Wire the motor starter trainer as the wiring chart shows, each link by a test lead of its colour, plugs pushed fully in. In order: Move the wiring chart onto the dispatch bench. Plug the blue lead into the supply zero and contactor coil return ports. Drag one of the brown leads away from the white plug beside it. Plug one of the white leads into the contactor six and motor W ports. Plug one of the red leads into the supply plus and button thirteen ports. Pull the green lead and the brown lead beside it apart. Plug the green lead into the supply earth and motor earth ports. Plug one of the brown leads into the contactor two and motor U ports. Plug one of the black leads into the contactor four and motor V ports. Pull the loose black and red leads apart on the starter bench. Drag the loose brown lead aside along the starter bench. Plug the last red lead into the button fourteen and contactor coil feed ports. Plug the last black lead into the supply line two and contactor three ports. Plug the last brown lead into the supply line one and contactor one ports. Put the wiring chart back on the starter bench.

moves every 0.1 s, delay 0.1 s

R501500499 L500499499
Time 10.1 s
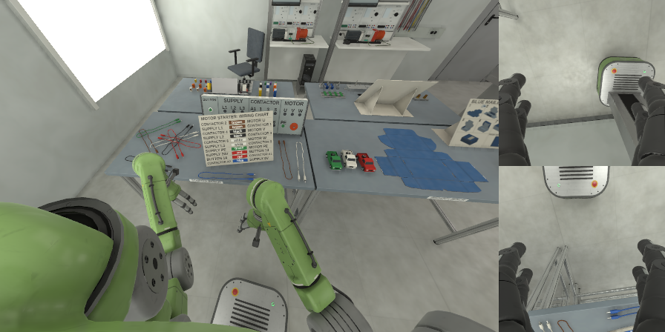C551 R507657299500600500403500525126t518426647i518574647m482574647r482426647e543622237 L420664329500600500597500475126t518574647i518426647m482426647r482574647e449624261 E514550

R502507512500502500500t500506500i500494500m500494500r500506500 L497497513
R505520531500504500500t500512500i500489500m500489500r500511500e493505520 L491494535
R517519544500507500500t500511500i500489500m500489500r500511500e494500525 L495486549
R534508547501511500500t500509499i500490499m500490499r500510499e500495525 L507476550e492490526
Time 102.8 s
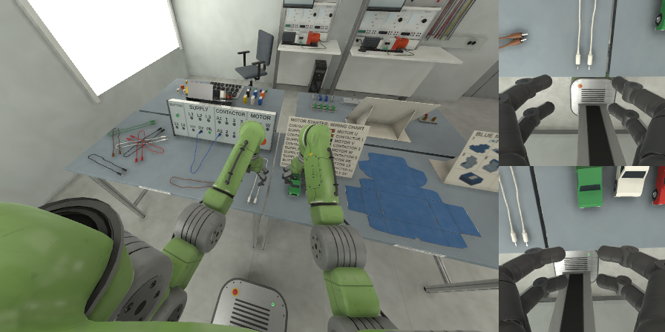C551 R548652348500600500597501475033t518476631i518524630m482524631r482476630e548609273 L499652352500600500597500474068t519542644i518458644m482458643r482542644e467607284 E514550

R489550504500498500500t500494500 L490554501
R490546505 L490551502500498500500
R493530502 L492546501
L496538500
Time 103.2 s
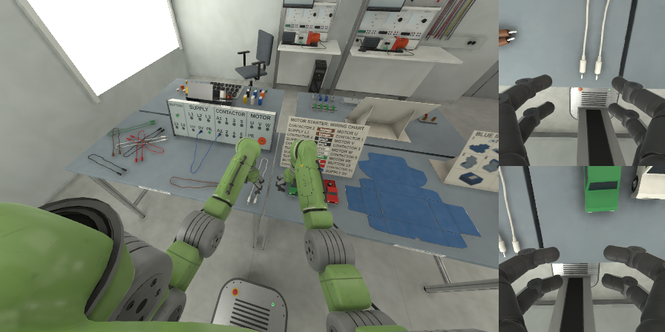C551 R544672350500600499597500477046t518469631i518531630m482531631r482469631e547619273 L495673353500600499597500477068t519542644i518458644m482458643r482542644e466616283 E514550

L498522498
L500508498
hold
R500500499
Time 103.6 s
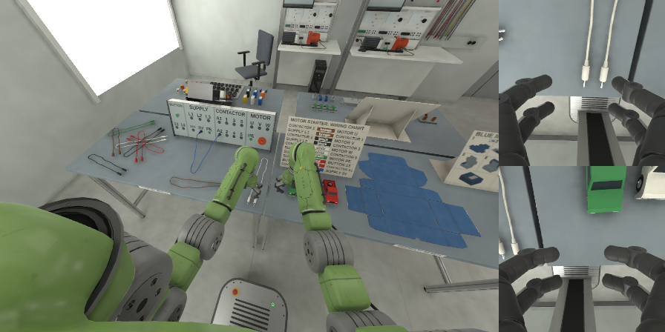C551 R544672350500600500597500477046t518469631i518531630m482531631r482469631e546620273 L495682354500600500597500477068t519542644i518458644m482458643r482542644e465620282 E514550

hold
hold
Re500499501 L497512507501502500500e501508507
L494524516501504500500
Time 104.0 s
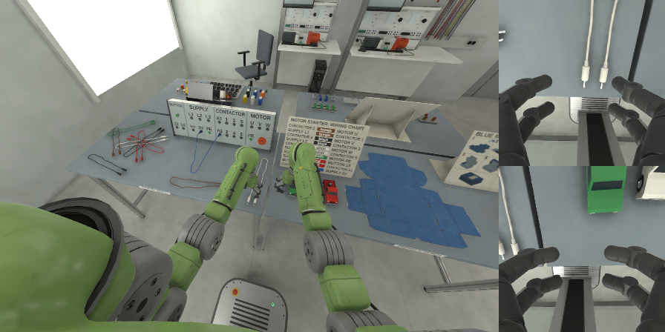C551 R544672350500600500597500477046t518469631i518531630m482531631r482469631e546620273 L495682354500600500597500477068t519542644i518458644m482458643r482542644e465620282 E514550

L493531520500504500500
L494529519501504500500
L495526511
L497520504501501500500
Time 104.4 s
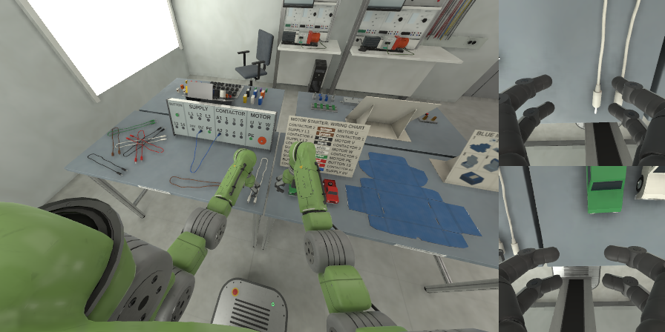C551 R544672350500600500597500477046t518469631i518531630m482531631r482469631e546619273 L492694362500600500596500471068t519542644i518458644m482458643r482542644e466623289 E514550

L497512500
L495507500
hold
hold
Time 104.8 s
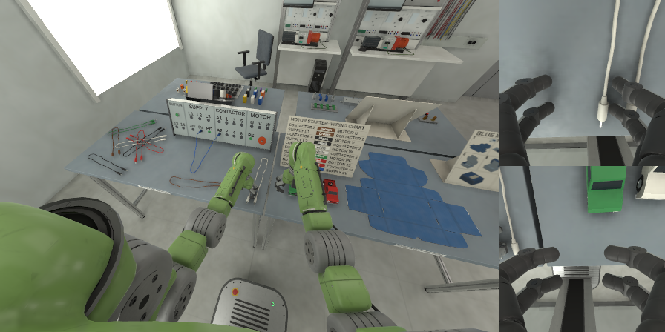C551 R544671350500600500597500477046t518469631i518531630m482531631r482469631e546619273 L490699363500600500596500470068t519542644i518458644m482458643r482542644e466625290 E514550

hold
hold
L500503499t500498496i500503496m500503496r500497496
L501506498t500493492i500509489m500509489r500491489
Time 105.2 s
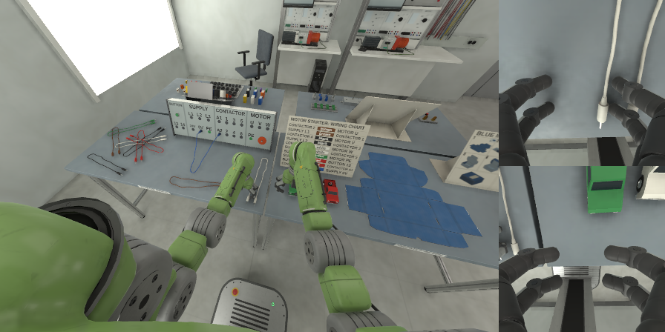C551 R544672350500600500597500477046t518469631i518531630m482531631r482469631e546619273 L490699363500600500596500470067t519542644i518458644m482458643r482542644e466625290 E514550

L501508498t500488488i500512488m500512488r500488488
L500508499t500490491i500511492m500511492r500489492
L500506499i500510497m500510497r500490497
L500504499i500509499m500510499r500491499
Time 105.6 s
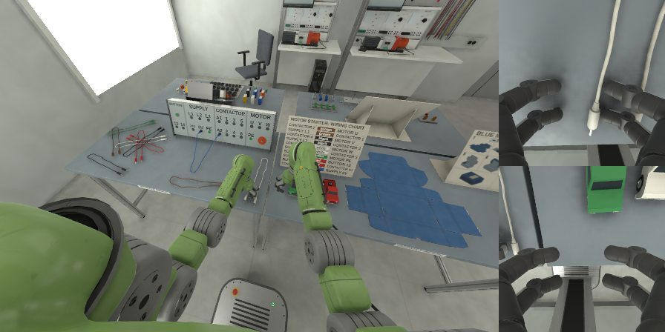C551 R544671350500600500597500477046t518469631i518531630m482531631r482469631e546619273 L491702363500600500596500471041t519529631i518472631m482472631r482528631e466626290 E514550

Lt500497499i500512499m500513499r500488499
Lt500494500i500513500m500512500r500488500
Lt500491500i500510500m500507500r500489500
Lt500489500i500505500m500505500r500495500
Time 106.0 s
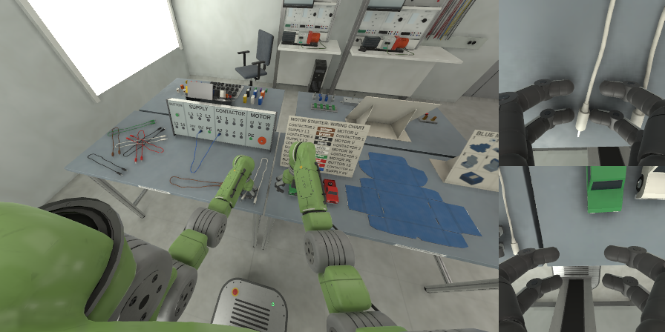C551 R544672350500600500597500477046t518469631i518531630m482531631r482469631e546619273 L491703363500600500596500471022t519524631i518486631m482486631r482515630e466626291 E514550

Lt500490500i500503500m500501500r500501500
Lt499500500r500499500
Lt500500498i500508497m500509497r500491497
L500497498t500496496i500513493m500514493r500485493
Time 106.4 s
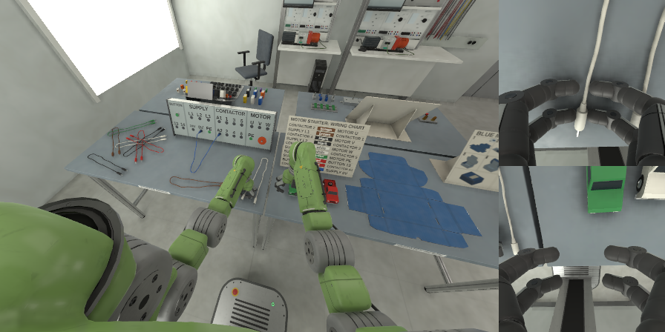C551 R544672350500600500597500477046t518469631i518531630m482531631r482469631e546619273 L491703363500600500596500470010t518516630i518490630m482487631r482513630e466626291 E514550

L500490498t500492495i500515491m500517491r500482491
L500478499t500493497i500511494m500517491r500482491
L498468501m500518491
L492462509500499500500r500482490
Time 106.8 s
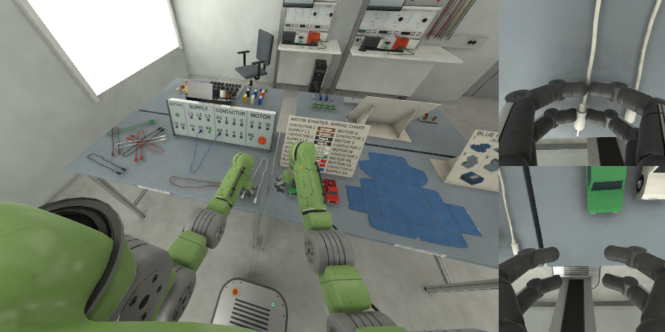C551 R544672350500600500597500477046t518469631i518531630m482531631r482469631e546619272 L491697362500600500596500470000t518513628i518498627m482488631r482511631e466625289 E514550

R497500499 L484462519500498500500t500493497i500510495m500519490r500481490
R483504499 L475465530499497500500i500510494
R466507500500501500500 L469470536499497500500t500492496i500511493m500519489r500480489
R455509500500502500500 L467472539500497500500m500520489
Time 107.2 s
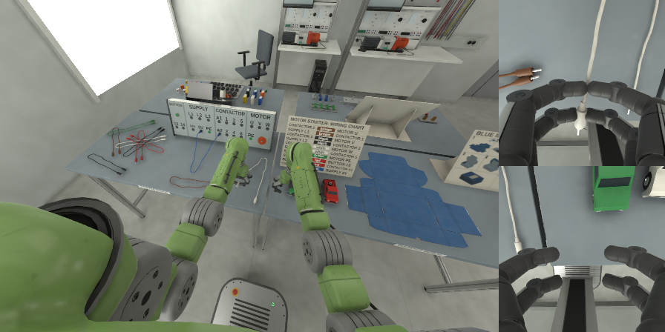C551 R539673350500600500597500476046t518469631i518531630m482531631r482469631e545620273 L483682372500600500596500473000t518513629i518498628m482488632r482511632e464618296 E514550

R451510500500502500500 L469473537500497500500
R451511499500502500500 L480481522i500512493
R452510498500503500500 L493492507501499501500r500479488
R453510498
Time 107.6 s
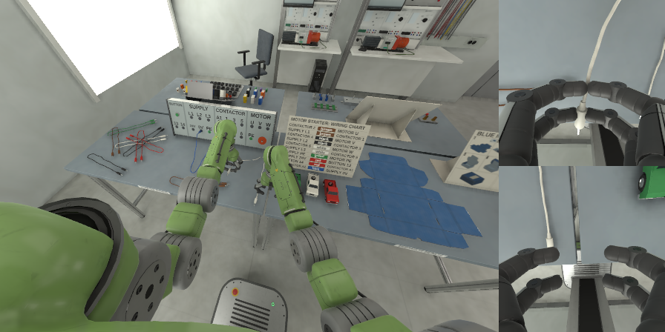C551 R519677350501600499596499473046t518469631i518531630m482531631r482469631e538621274 L473674384501600499597499477000t518512630i518498629m482489632r482511632e461609307 E514550

R456509498501502501500 L502498497t500491495
R472506498 Lm500521488
R490502499 Li500512492
hold
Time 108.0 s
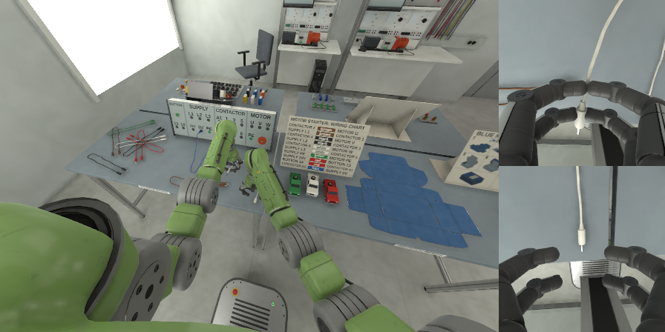C551 R504681350501600500596499471046t518469631i518531630m482531631r482469631e530621277 L473674384500600500597500477000t518512630i518498630m482488633r482511632e461610307 E514550

R502499499 Lm500521487
Li500513491
hold
R501499498
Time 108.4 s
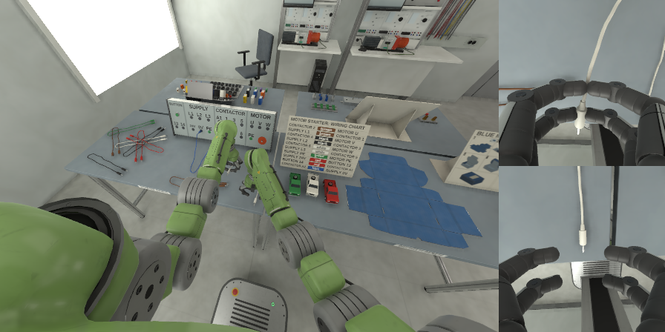C551 R504681350500600500596500471046t518469631i518531630m482531631r482469631e530621277 L473674384500600500597500477000t518512630i518498630m482488633r482511633e461610307 E514550

R502499498 L501498498
hold
hold
hold
R503515506t500503500i500495500m500494500r500505500
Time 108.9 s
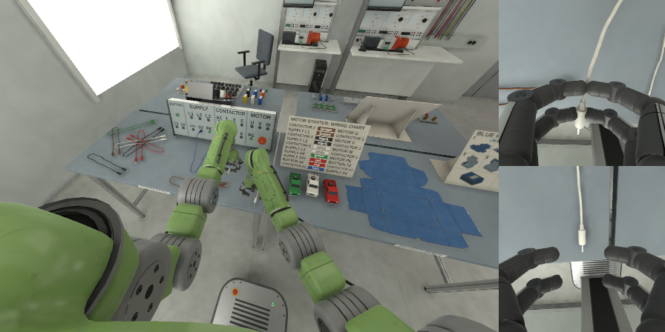C551 R504681350500600500596500471046t518469631i518531630m482531631r482469631e530621277 L473674384500600500597500477000t518512630i518498630m482488633r482511633e461610307 E514550

R506530514t500509500i500489500m500489500r500511500
R507538517500499500500t500507500i500493500m500495500r500505500
R507536515i500495500m500495500r500505500 L501500499
R505531508i500497500m500497500r500503500
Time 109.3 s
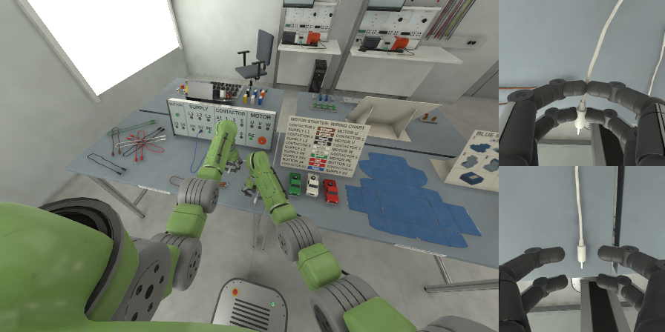C551 R506691355500600499596499472031t518476631i518523630m482523631r482476631e530621282 L473674384500600500597500477000t518512630i518498630m482488633r482511633e461610307 E514550

R502524502t500501500
R501516499t500502500
R501510498t500501499i500496499m500495499r500504499
Rt500501500i500500501m500499500r500501500
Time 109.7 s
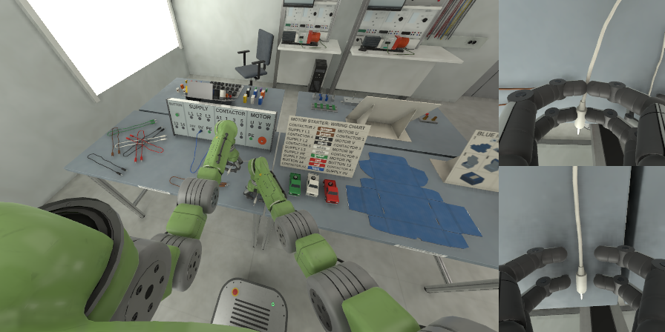C551 R507702357500600499596499472027t518478631i518521630m482521631r482479630e529621285 L473674384500600500597500477000t518511630i518498630m482488633r482511633e461610307 E514550

R501502498t500501500i500501500m500501500
Ri500502501r500498501
Re500498502 Le500503502
Rt501500501m500502501
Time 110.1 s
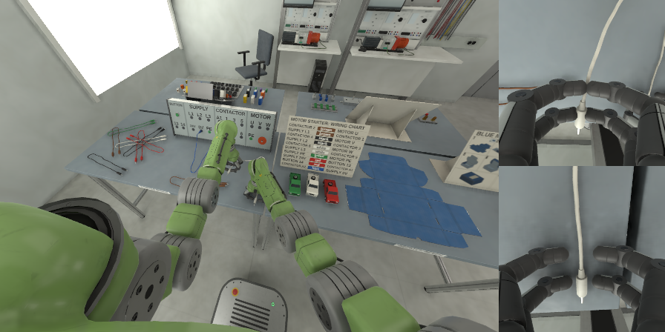C551 R507703358500600500596500472024t518480630i518520630m482519630r482481630e530621286 L473674384500600500597500477000t518511630i518498630m482488633r482511633e461610307 E514550

Rm500502501r500498501
Rt500503501i500498501m500499501r500502501
Rt500508501i500492501m500492501r500504501
Rt500504500i500495500m500490500
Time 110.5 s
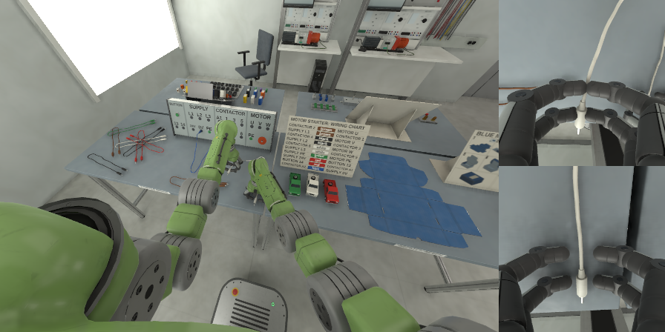C551 R507703358500600500596500472023t519481630i518520630m482520630r482481630e530621286 L473674384500600500597500477000t518511629i518498630m482488633r482511633e461611307 E514550

Rt500503500i500495500m500495500r500505500
Rt500502500i500496500m500496500r500505500
Rr500505500
Rt500503500m500500501r500499500
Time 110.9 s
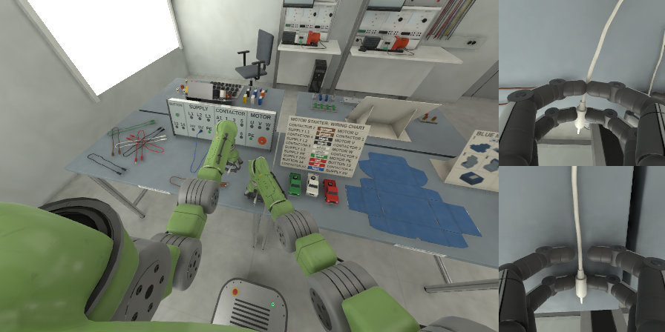C551 R507703358500600500596500472010t519486630i518513630m482512630r482486630e529621286 L473674384500600500597500477000t518511629i518498630m482488633r482511632e461611307 E514550

Rt500500499i500498498m500497498r500503498
Rt500503497i500493495m500491495r500509495
R501501497t500506496i500488493m500487493r500514493
R501496498t500506496m500487493r500514493
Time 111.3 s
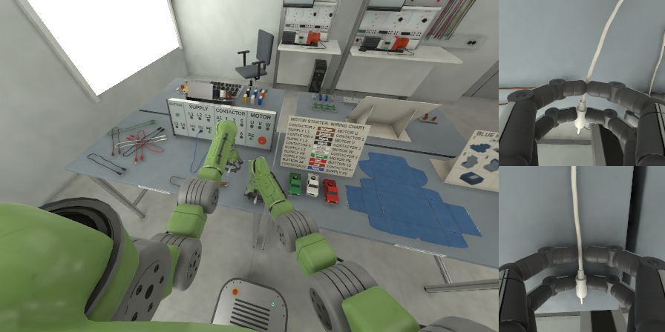C551 R507703358500600500596500472004t519489629i518509628m482511629r482487629e529621286 L473674384500600500597500477000t518511629i518498630m482488633r482511632e461611307 E514550

R501488498t500506497i500491496m500485493r500515493
R502472498
R506461496500502500500 L502497497500502500500
R521459492501515500500t500507497i500490495m500485492r500516492 L510491491501516500500
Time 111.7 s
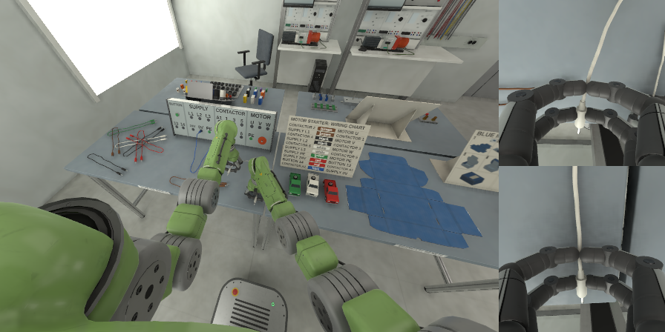C551 R507698357500600500596500472000t519490629i518506627m482510630r482487630e530621284 L473674384500600500597500477000t518511629i518498630m482488633r482511632e461611307 E514550

R537463487501529500500 L518484484501530500500
R549468484500537500500t500507496m500484491 L522481481501538500500
R553471483500540500500t500508495i500489494r500517491 L524480480501540500500
R555473483500541500500 L523481481501541501500
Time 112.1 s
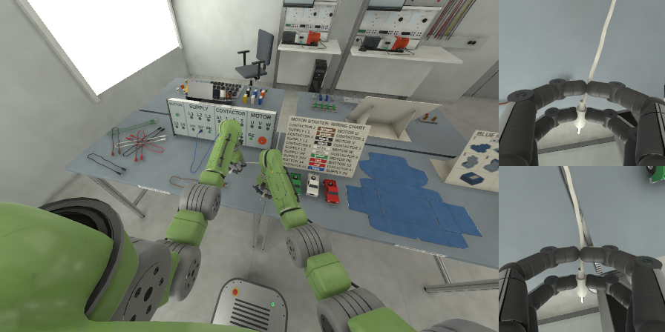C551 R520682353500600502581502441000t519491630i518506628m482510630r482488630e537623276 L479669379500600502583501444000t518511629i518498630m482488633r482511632e463612302 E514550

R554474483500541500500e513499493 L522481481501541501500e508504490
R553474483500540500500m500483491e519499487 L522481481501541501500e508503491
R554474482501540500500e519498487 L522480481501541501500e508500492
R554473482501541500500e518497491 L523480481501540501500e508499493
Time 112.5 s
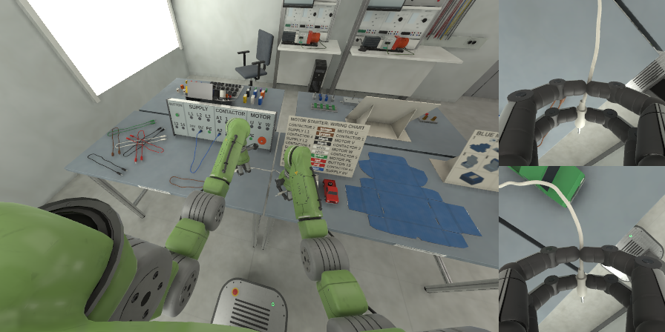C551 R542671347500600504536503407000t519491630i518505629m482510631r482488631e546625269 L488661372500600504537504407000t518511629i518497631m482488633r482511632e466614297 E514550

R554473482500541501500 L523481480500540501500e508500495
R554473483500541501500 L523481481500540502500
R555473483501541501500m500483490 L522481481501540502500
R554474483501540501500e511496499 L522481481501540502500e507491492
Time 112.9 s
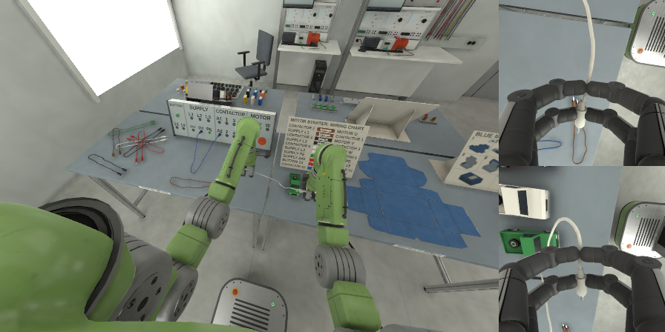C551 R564661340500600506478506403000t519491630i518505629m482510631r482488631e553624264 L498654365501600505480505402000t518511629i518497631m482488633r482511632e469615293 E514550

R553474483501540501500e511499502 L522481481501540502500e507485491
R553473483501541502500 L522481481501540502500
R554473483501541503500i500489493 L521481481501541502500
R554473483501540502500 L521480481502541502500
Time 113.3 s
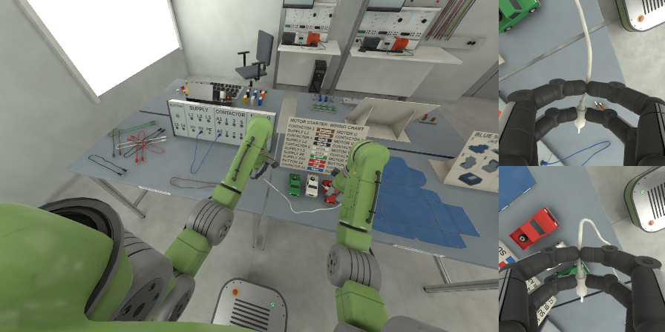C551 R586651333502600508428506431000t519491630i518505629m482510631r482488631e561622263 L507647357501600507429506430000t518511629i518497631m482488633r482511632e472611288 E514550

R553473483501540502500 L522481481502540503500
R552472482501540502500 L522481481501540503500
R548474484502537502500 L520482483501537503500
R530484489501524501500 L512489489501523502500
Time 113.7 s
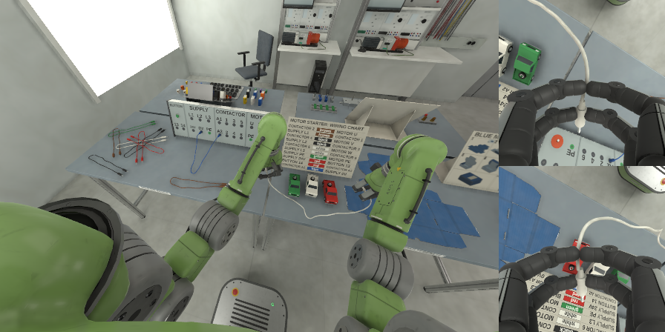C551 R609640327502600508402503482000t519491630i518505629m482510631r482488631e570611263 L516639350502600509402504482000t518511629i518497631m482489633r482510632e475609286 E514550

R510493495 L504495495500509501500
R499498499 L498499499
hold
hold
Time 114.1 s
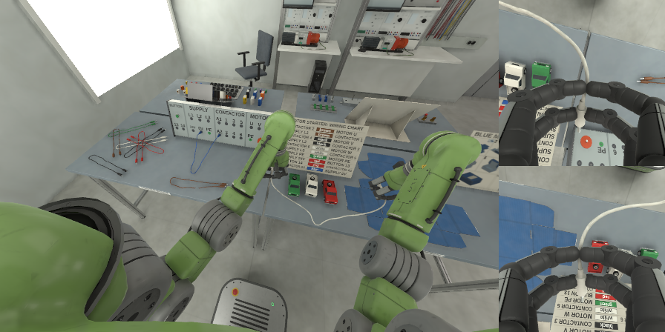C551 R617636324502600509400502504000t519491630i518505629m482510631r482488631e573608263 L519636347502600509400501504000t518511629i518497631m482489633r482510632e476607285 E514550

hold
R499499499
R497499499 L498500499
hold
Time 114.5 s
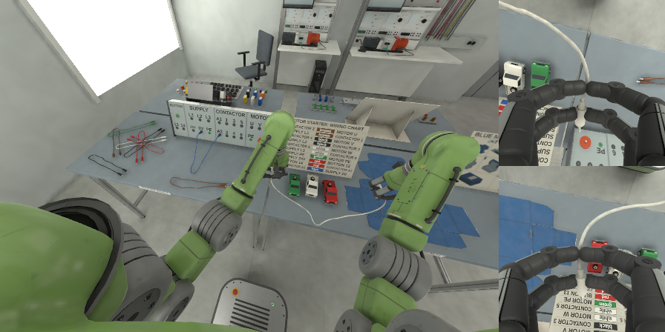C551 R617636324502600509400502503000t519491630i518505629m482510631r482488631e574608262 L520636347502600509400502503000t518511629i518497631m482489633r482510632e477607285 E514550

hold
hold
hold
L498499499 B500503499
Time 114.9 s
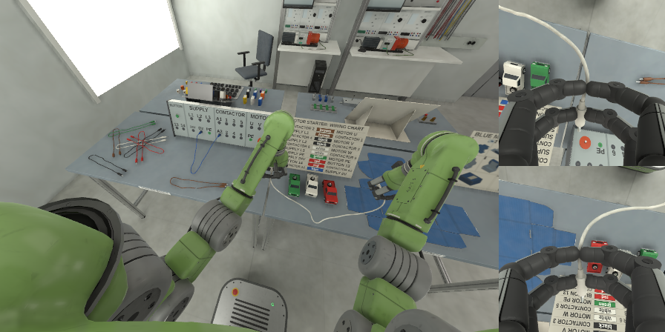C551 R616636324502600509400502503000t519491630i518505629m482510631r482488631e574608262 L519636347502600509400502503000t518511629i518497631m482489633r482510632e476607285 E514550

B499509498
B498518496
B497528493
B497536491
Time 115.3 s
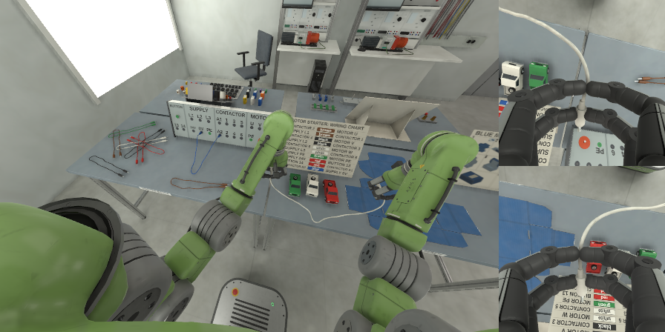C551 R615637324502600509400502503000t519491630i518505628m482510631r482488631e571608263 L518636347501600509400501503000t518511629i518497631m482489633r482510632e474607285 E514550

B496544489
L497499500500500499500 B495550488
B495556486
B495561484
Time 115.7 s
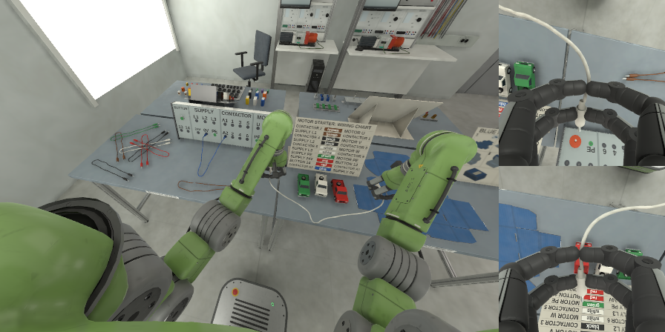C551 R615636324502600509400502503000t519491630i518505628m482510631r482488631e573608263 L518636347502600509400502503000t518511629i518497631m482489633r482510632e476607285 E514550

B494565483
R498499500 B493567483
B494569483
B494569483
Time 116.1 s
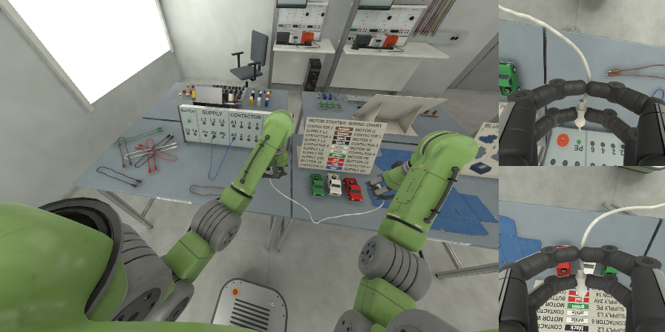C551 R616636324502600509400502503000t519491630i518505628m482510631r482488631e573608263 L519636347502600509400502503000t518511629i518497631m482489633r482510632e476607285 E514550

B494568483
B494567483
B495563484
B495558485
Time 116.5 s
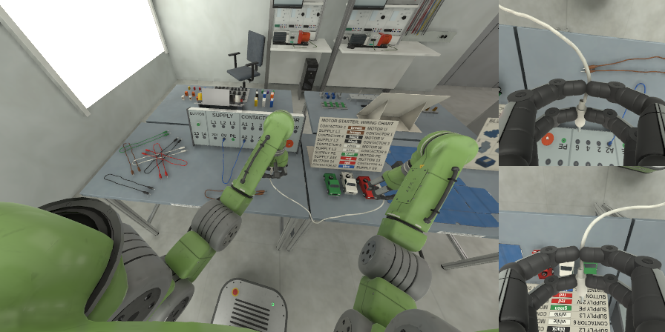C551 R616636324502600509400502503000t519491630i518505628m482510631r482488631e574608263 L519636347502600509400502503000t518511629i518497631m482489633r482510632e477607285 E514550

B495552487
B495547488
L501499498 B496539490
B497532492
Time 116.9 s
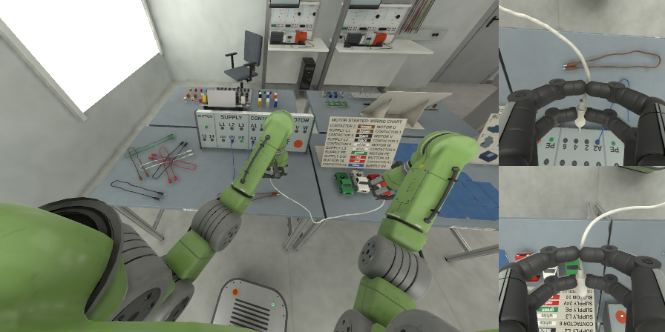C551 R617636324503600509400502503000t519491630i518505628m482510631r482488631e575608262 L519636347503600509400502503000t518511629i518497631m482489633r482510632e477607285 E514550

B498523495
B498514497
B500506498
B504502499
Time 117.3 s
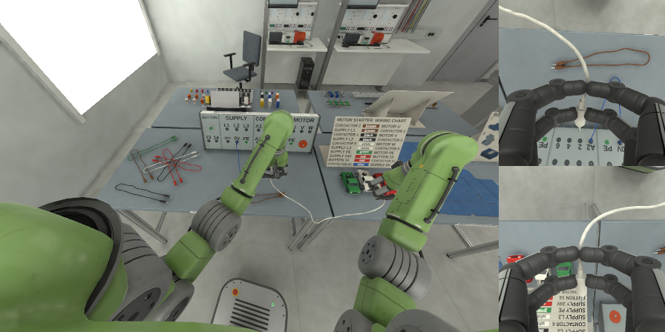C551 R617636324503600509400503503000t519491630i518505628m482510631r482488631e575608262 L520636347503600509400503503000t518511629i518497631m482489633r482510632e478607285 E514550

B511502500
B518503500
B525505500
B532507500
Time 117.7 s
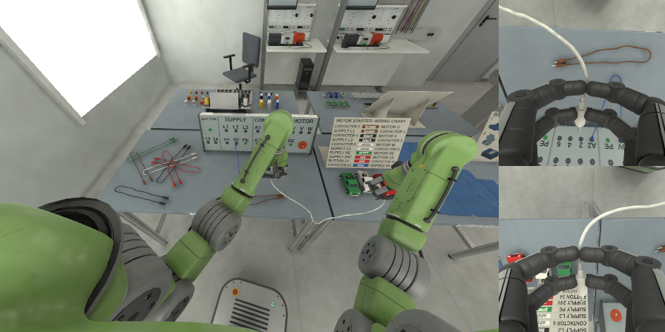C551 R616636325502600509400502503000t519491630i518505628m482510631r482488631e573608265 L519636348502600509400502503000t518511629i518497631m482489633r482510632e476607287 E514550

B538509500
B543510500
B547510500
B550511499
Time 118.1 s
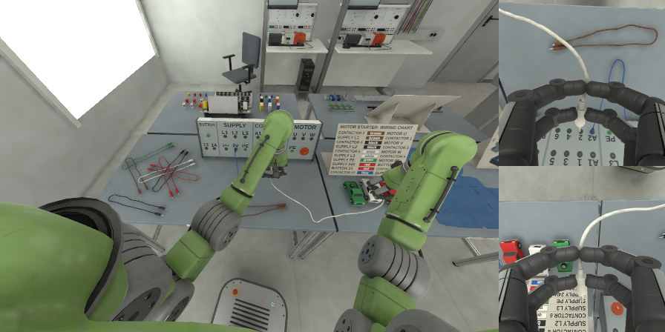C551 R616636325502600509400502503000t519491630i518505628m482510631r482488631e574608263 L519636348502600509400502503000t518511629i518497631m482489633r482510632e477607286 E514550

B553512499
B555512500
B556512500
B555512500
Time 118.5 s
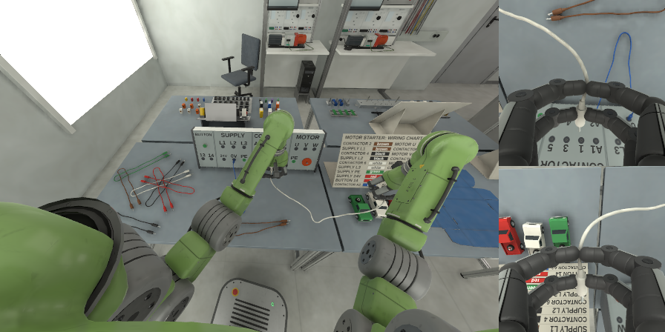C551 R616636325502600509400502503000t519491630i518505628m482510631r482488631e573608263 L519636348502600509400502503000t518511629i518498631m482489633r482510632e476607286 E514550

B554512499
B552512499
B549511500
B544510500
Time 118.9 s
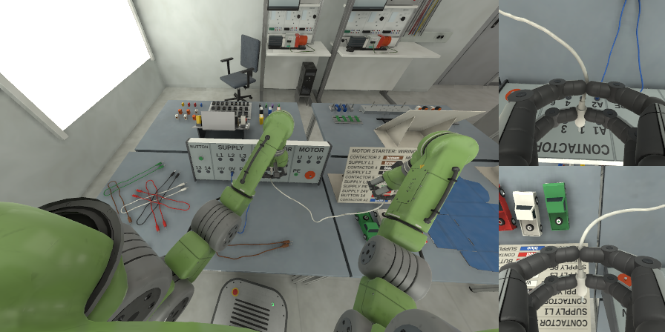C551 R616636324502600509400502503000t519491630i518505628m482510631r482488631e574608262 L519637347502600509400502503000t518511629i518498631m482489633r482510632e476607284 E514550

B540508500
B534507500
B528506500
B520505500
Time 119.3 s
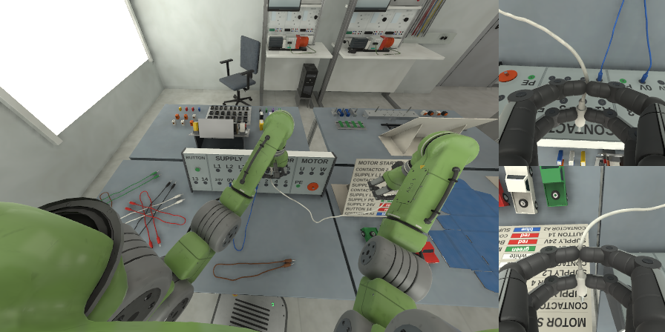C551 R616636324502600509400502503000t519491630i518505628m482510631r482488631e574608261 L519636347502600509400502503000t518511629i518498631m482489633r482510632e476607284 E514550

B513503500
B506502500
hold
hold
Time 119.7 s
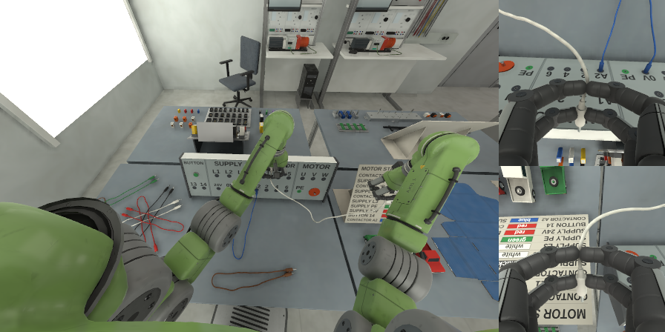C551 R616636323502600509400502503000t519491630i518505628m482510631r482488631e573608261 L519637346502600509400502503000t518511629i518498631m482489633r482510632e476607283 E514550

hold
hold
hold
hold
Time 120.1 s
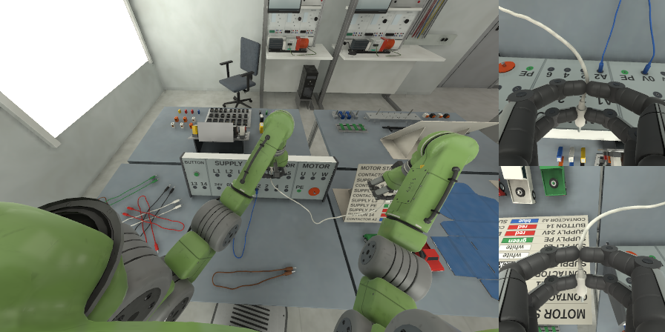C551 R616636324502600509400502503000t519491630i518505628m482510631r482488631e574608263 L519636347502600509400502503000t518511629i518498631m482489633r482510632e476607286 E514550

hold
hold
hold
R478514505492500501500 L512519491496500500500
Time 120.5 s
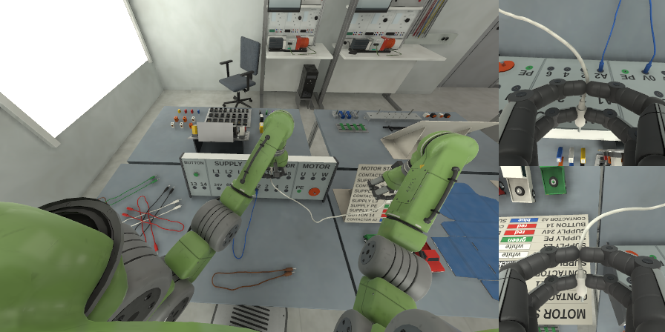C551 R616636324502600509400502503000t519491630i518505628m482510631r482488631e574608262 L519636347502600509400502503000t518511629i518498631m482489633r482510632e476607285 E514550

R458530512484500502500 L525540485492500501500
R448538516479500502500 L530551483491500501500
R452535515481500501500 L531551483491500500500
R469521508488500501500 L531551481491500500500r500479488
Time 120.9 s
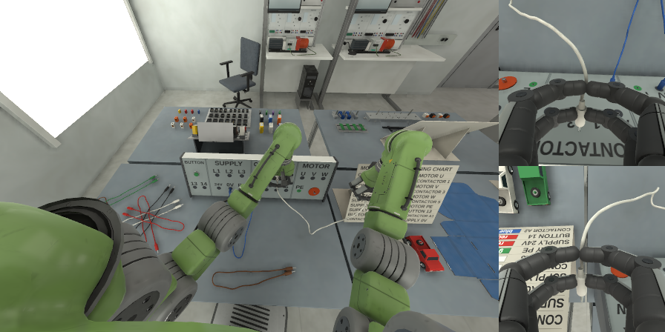C551 R603647328500599490400500503000t519491630i518505628m482510631r482488631e569606269 L527650343501600500400501503000t518511629i518498631m482489633r482510632e480612286 E514550

R487507501 L530549481491500500500
Re499487500 L527546487492500500500
L523542495493500500500r500479487
L514533509m500522487
